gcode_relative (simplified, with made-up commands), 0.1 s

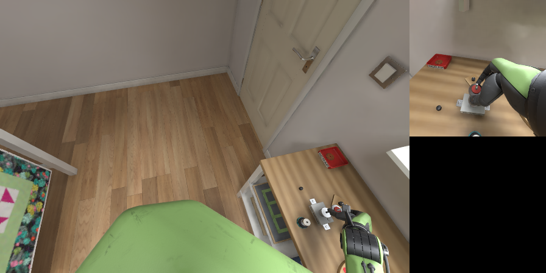R 428 -354 116, 37 23 -90, 53 -85 0, 21, tips 15 21 124, 15 70 125, 7 44 63, -10 42 56. Base. Camera 108 34 789, 44 26 -86, 51 -86 0

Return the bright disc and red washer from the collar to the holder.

G91 G1 X-0.3 Y0.0 Z-10.6 A0.0 B0.0 C0.7 S6.0
